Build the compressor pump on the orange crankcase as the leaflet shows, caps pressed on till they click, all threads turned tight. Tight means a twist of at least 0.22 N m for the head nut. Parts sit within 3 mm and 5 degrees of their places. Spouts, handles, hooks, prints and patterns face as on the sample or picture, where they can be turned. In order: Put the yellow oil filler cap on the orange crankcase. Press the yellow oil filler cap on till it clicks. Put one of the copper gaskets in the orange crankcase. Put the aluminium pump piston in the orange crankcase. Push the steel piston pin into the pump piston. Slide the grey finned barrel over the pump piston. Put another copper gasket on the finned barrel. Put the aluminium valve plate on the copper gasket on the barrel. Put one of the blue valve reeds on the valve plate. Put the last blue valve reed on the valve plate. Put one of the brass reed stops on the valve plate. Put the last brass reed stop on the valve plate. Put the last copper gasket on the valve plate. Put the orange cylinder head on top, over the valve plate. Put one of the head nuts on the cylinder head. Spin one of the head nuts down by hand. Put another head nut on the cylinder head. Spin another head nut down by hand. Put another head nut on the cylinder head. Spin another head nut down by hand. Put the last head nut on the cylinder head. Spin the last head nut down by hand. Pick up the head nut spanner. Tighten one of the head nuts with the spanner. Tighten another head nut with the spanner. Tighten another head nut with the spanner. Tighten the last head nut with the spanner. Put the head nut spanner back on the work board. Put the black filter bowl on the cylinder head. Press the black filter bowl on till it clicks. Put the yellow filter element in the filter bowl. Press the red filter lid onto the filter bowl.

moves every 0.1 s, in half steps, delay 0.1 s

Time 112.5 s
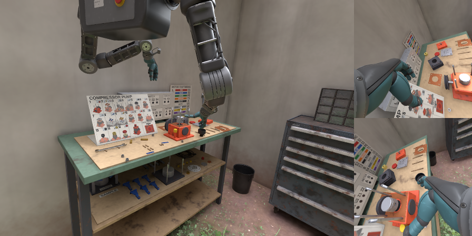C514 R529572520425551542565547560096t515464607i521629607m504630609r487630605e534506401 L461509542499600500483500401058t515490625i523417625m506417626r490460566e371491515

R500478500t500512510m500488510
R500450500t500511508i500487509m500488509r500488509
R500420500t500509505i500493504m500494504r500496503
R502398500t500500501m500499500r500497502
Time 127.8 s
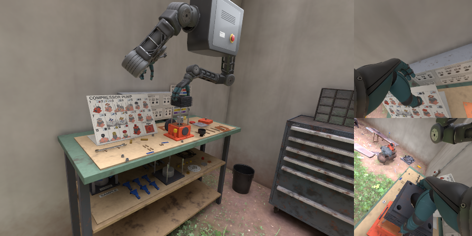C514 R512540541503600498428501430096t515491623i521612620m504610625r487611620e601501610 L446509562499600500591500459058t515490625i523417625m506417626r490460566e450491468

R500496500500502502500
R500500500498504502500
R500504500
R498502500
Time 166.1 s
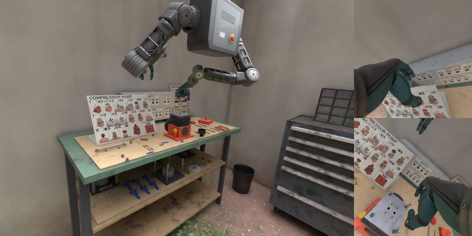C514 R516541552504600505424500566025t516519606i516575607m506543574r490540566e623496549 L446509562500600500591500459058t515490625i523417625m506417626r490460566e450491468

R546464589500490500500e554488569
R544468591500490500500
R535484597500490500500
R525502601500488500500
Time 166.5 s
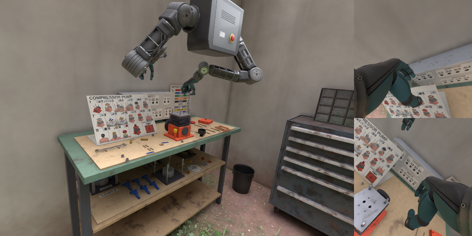C514 R524535568503600504420500561025t516519606i516575607m506543574r490540566e632494560 L446509562500600500591500459058t515490625i523417625m506417626r490460566e450491468

R519516605500488502500
R519520605498490502500
R523516603498490500500
R527508603498492500500e531458599
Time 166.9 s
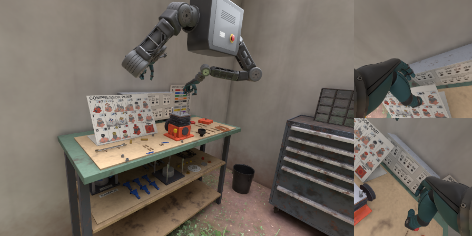C514 R528538589502600504416500554025t516519606i516575607m506543574r490540566e639491578 L446509562500600500591500459058t515490625i523417625m506417626r490460566e450491468

R533500601500492500500
R539494599500492500500
R544484595498492500500
R548476593498494500500
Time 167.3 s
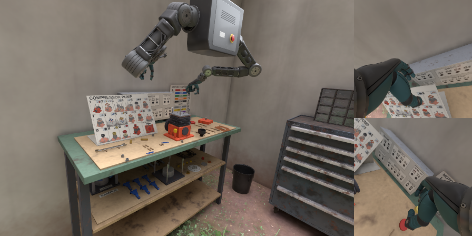C514 R535538610502600503413500549025t516519606i516575607m506543574r490540566e646480597 L446509562499600500591500459058t515490625i523417625m506417626r490460566e450491468

R550468585500494500500
R548464577500494500500e531390551
R546458567498492500500e534416507
R548452563498492502500e539448461
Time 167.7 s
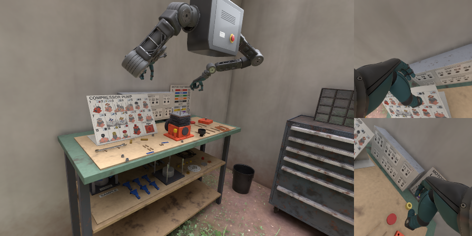C514 R545531627501600502410500544025t516519606i516575607m506543574r490540566e653458612 L446509562500600500591500459058t515490625i523417625m506417626r490460566e450491468

R554446559500492502500e542476427
R558438560500492500500e536506407
R559434556500490500500e524520409
R557438550500488500500e512524426
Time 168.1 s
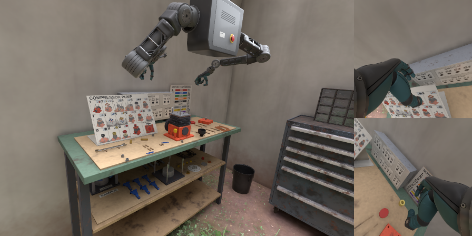C514 R558517640500600501408500538025t516519606i516575607m506543574r490540566e661453595 L446509562500600500591500459058t515490625i523417625m506417626r490460566e450491468

R545454537500490500500e503520454
R522476519
R504494504
hold
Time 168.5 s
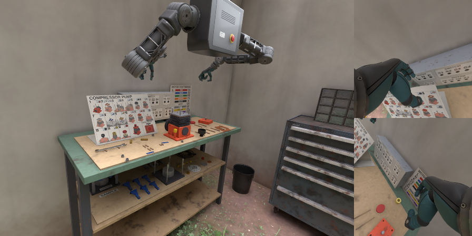C514 R564511645500600501406500534025t516519606i516575607m506543574r490540566e662455589 L446509562499600500591500459058t515490625i523417625m506417626r490460566e450491468

hold
Li500499500m500501500
R500500500 Lt500505501i498493501m500512496
Lt500513501i495485501m499530480
Lt500519499i494481499m500535461
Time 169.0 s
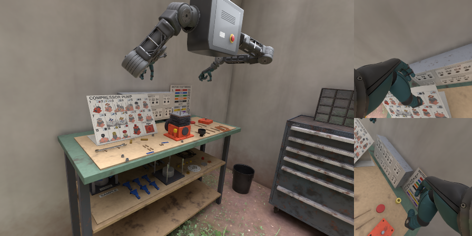C514 R564511645500600501406500534025t516519606i516575607m506543574r490540566e662455589 L446509562499600500591500459061t515496626i521408627m505432619r490460566e450491468

Lt500516497i494486497m501525459
Lm501510474
hold
Lt500502500m500500494
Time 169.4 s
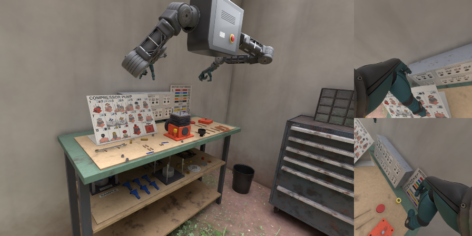C514 R564511645500600501406500534025t516519606i516575607m506543574r490540566e662455589 L446509562499600500591500459070t515511623i516395624m506457579r490460566e450491468

hold
Lt500492502i500504502
L504508494500506500500t500484501i499511502
L508520486500516500500t500485499i500512501
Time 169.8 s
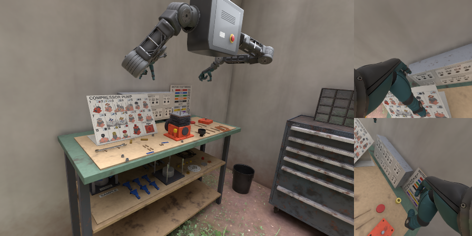C514 R564511645500600501406500534025t516519606i516575607m506543574r490540566e662455589 L446509562499600500591500459066t515508624i515397625m506456575r490460566e450491468

L517540472500532500500t500489495i500513496
L523556461500546500500t500490489i500511491
L529568451500554500500t500490486i500512485
L533570449500558500500t501493497i500505498m500500499r500500499
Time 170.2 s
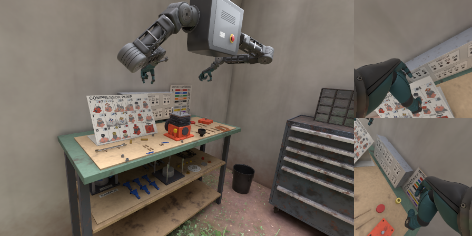C514 R564511645500600501406500534025t516519606i516575607m506543574r490540566e662455589 L451519555499600499575501434035t515488614i515418616m506456574r490460566e449481450

L535572449500558498500t500501499i500501496m500501500r501500500
L537572449502560498500t500500497i500500499m500501500
L537574449502560498500t500494494i501506496m500500499r500500499
L537574449502560500500t500488495i501510498m500500497r500500497
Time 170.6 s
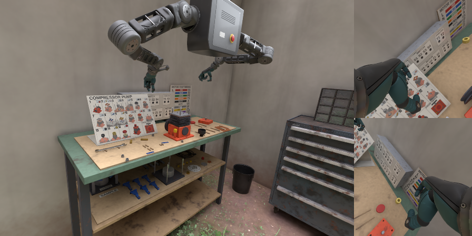C514 R564511645500600501406500534025t516519606i516575607m506543574r490540566e662455589 L458534544498600500541500409031t516485610i515421613m506457574r491460566e446464436

L535574451500558500500t500501501i500499500m500499500r499500500
L535574451500558498500t500501501i500500499m500500499r499500500
L537574451500558498500t500506502i500495500m500500502r500500502
L537576451502560498500t500498500i500503499m500500499r500500499
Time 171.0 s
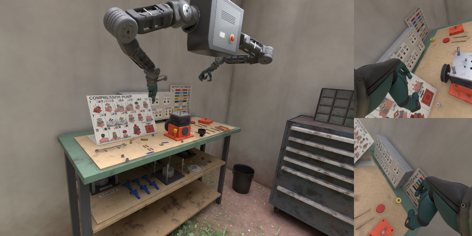C514 R564511645500600501406500534025t516519606i516575607m506543574r490540566e662455589 L464548535498600499506500400027t516482610i516424612m506456573r490460565e444458434

L537576451502560498500t501493498i501508498m500500497r500500497
L535578451500560500500t500490497i501510497r500500497
L535578453500558500500t500493498m500500497r500500497
L535578455500558500500t500508499i499491499m500500504r500500504
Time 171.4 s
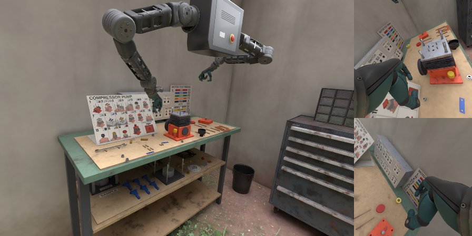C514 R564511645500600501406500534025t516519606i516575607m506543574r490540566e662455589 L472564525499600500464499407016t516475608i517432609m506457570r490460562e442458436

L533576457500554500500i499489499
L533574457500552500500e464520569
L531572459498550500500t500504500e470526569
L525574461498548500500e491538552
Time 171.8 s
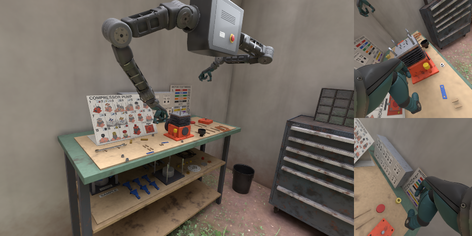C514 R564511645500600501406500534025t516519606i516575607m506543574r490540566e662455589 L479579517499600501432500426030t516484608i516422608m506457574r490460566e436462447

L531576461498546498500e515554530
L531572465500540498500e523554521
L523562475502532500500
L510538486500520500500
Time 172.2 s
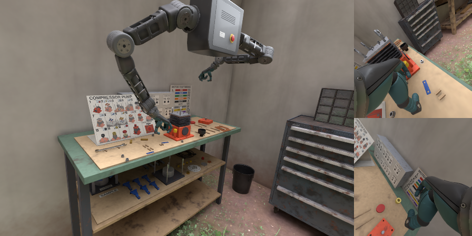C514 R564511645500600501406500534025t516519606i516575607m506543574r490540566e662455589 L484594509500600500414500449031t516485608i516421608m506457574r490460566e437471455

L504516494
L498502500
hold
hold
hold
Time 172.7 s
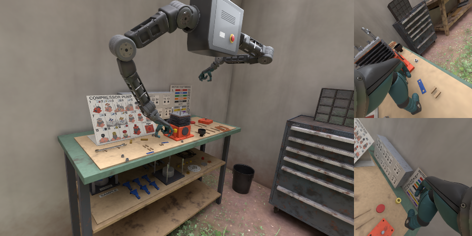C514 R564511645500600501406500534025t516519606i516575607m506543574r490540566e662455589 L485598508500600500411500455031t516485608i516421608m506457574r490460566e438475457

L504510494
L508520488
L512528486
L510532488
L506532494
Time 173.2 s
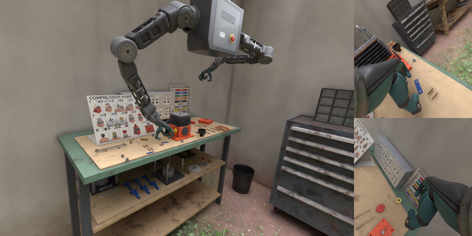C514 R564511645500600501406500534025t516519606i516575607m506543574r490540566e662455589 L487601506500600500411500455031t516485608i516421608m506457574r490460566e440477457

L504528496
L502516500
hold
hold
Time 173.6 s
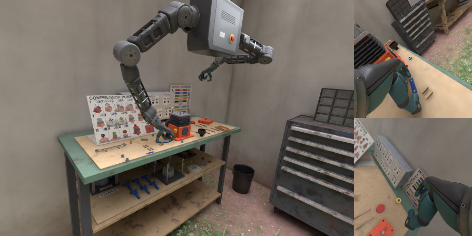C514 R564512645500600501406500534025t516519606i516575607m506543574r490540566e662455589 L487606505500600500411500454031t516485607i516421608m506457574r490460566e443481458

Lt500497499i500505500
Lt501496499
hold
Lt501495500i501505500
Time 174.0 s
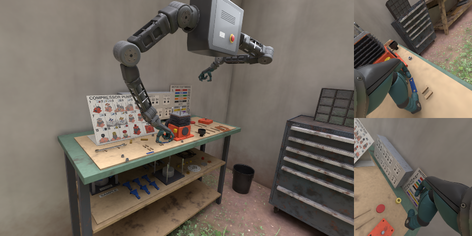C514 R564512645500600501406500534025t516519606i516575607m506543574r490540566e662455589 L488606506500600500411500455027t516483607i516424607m506457574r490460566e443481458

hold
L498504498t500501500i500501500
Lt500498500i500503500m500500498r500500498
Lt499497499i500504499m500500497r500500497
Lt500497500m500500497
Lm500500497r500500497
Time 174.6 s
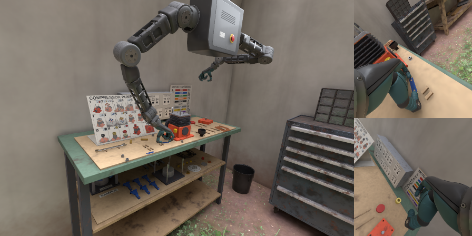C514 R564511645500600501406500534025t516519606i516575607m506543574r490540566e662455589 L488606506500600500411500455025t516481606i516425607m506456573r490459565e443481457

L498502498m500500497r500500497
L498496498
L498486498m500500497r500500497
L500468500t500496499m500500497
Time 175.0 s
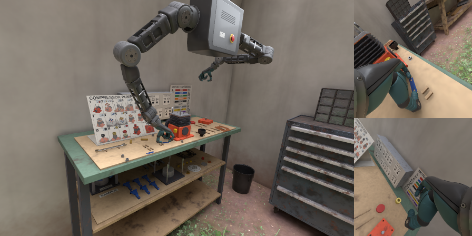C514 R564512645500600501406500534025t516519606i516575607m506543574r490540566e662455589 L488606505500600500411500455025t516481607i516425607m506456569r490459561e443480457

L498456500m500500497r500499498e474464495
L498450500m500499498r500499498
L498454500m500499498
L502466500
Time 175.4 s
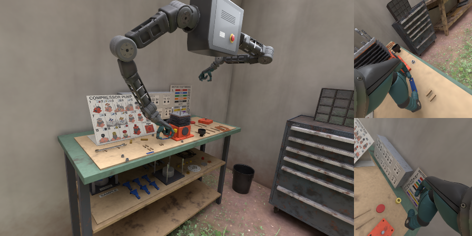C514 R564511645500600501406500534025t516519606i516575607m506543574r490540566e662455589 L487597506499600500411499455025t516481607i516425607m506456565r490459558e438473456

L502478500
hold
hold
hold
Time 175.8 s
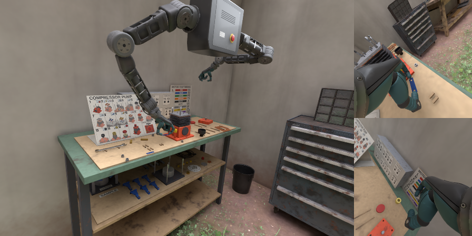C514 R564511645500600501406500534025t516519606i516575607m506543574r490540566e662455589 L487593505499600500411499455026t516481607i516425607m506455564r490458558e437471455

L502488502500498500500
L502474504500496500500
L502452506500490500500
L502434508500486500500
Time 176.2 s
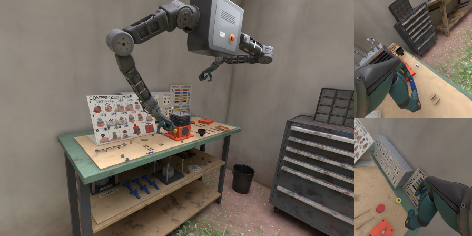C514 R564511645500600501406500534025t516519606i516575607m506543574r490540566e662455589 L488589506499600500412500453026t516481607i516425607m506455564r490458558e436468453

L504422508500484500500
L504418510500484500500
L506416510500484500500
L506416510500482500500
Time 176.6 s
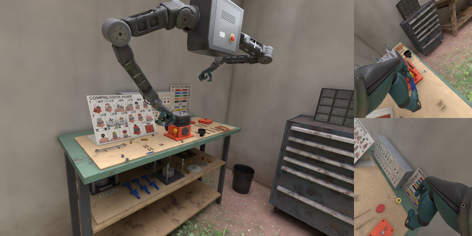C514 R564511645500600501406500534025t516519606i516575607m506543574r490540566e662455589 L488576508499600500417499445026t516481607i516425607m506455564r490458558e435460447

L506418510500482500500
L508422512500480500500
L510436518500472500500
L513452522500464500500
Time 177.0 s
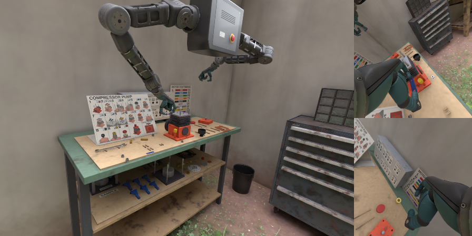C514 R564511645500600501406500534025t516519606i516575607m506543574r490540566e662455589 L489559510499600500424499435026t516481607i516425607m506455564r490458558e436450439

L517466526500458500500
L517476528500454500500
L519480531500450500500
L519482531500448500500
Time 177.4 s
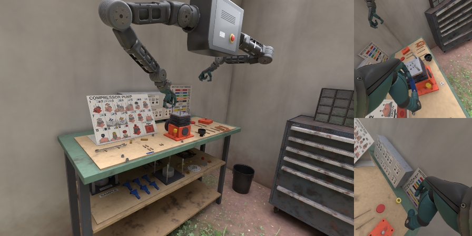C514 R564511645500600501406500534025t516519606i516575607m506543574r490540566e662455589 L492551515498600500445499416026t516481607i516425607m506455564r490458557e439448435

L519482533500448500500
L517484534502448500500
L517488534502448500500
L519492533502448500500
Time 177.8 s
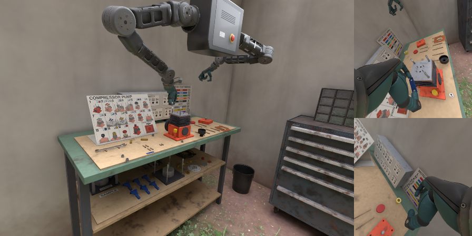C514 R564511645500600501406500534025t516519606i516575607m506543574r490540566e662455589 L496547522499600500483500401026t516481607i516425607m506455564r490458557e445458434

L519492533500450500500
L519492531500450500500
L519490531500450500500
L521490531500450502500
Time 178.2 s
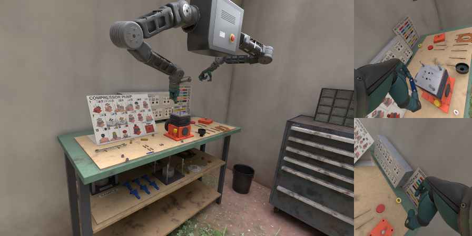C514 R564511645500600501406500534025t516519606i516575607m506543574r490540566e662455589 L500545528499600500520500402026t516481607i516425607m506455564r490458557e454472434

L521498531500450502500
L519514529500450500500
L517540526500454500500
L515560526500460500500
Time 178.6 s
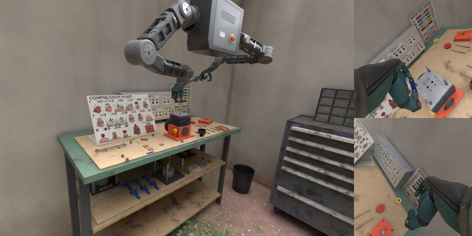C514 R564511645500600501406500534025t516519606i516575607m506543574r490540566e662455589 L504545534499600500549500413026t516481607i516425607m506455564r490458557e465483437

L513562520500470500500
L508548512500480502500
L502528504500490502500
L502510502
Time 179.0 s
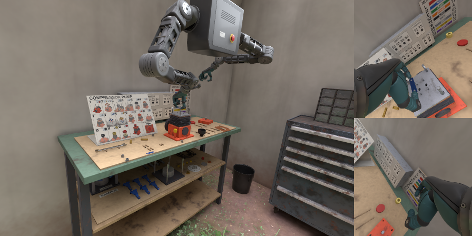C514 R564511645500600501406500534025t516519606i516575607m506543574r490540566e662455589 L506557538499600500568501427026t516481607i516425607m506455564r490458557e478493442

hold
hold
L500508498
L500516498498498498500
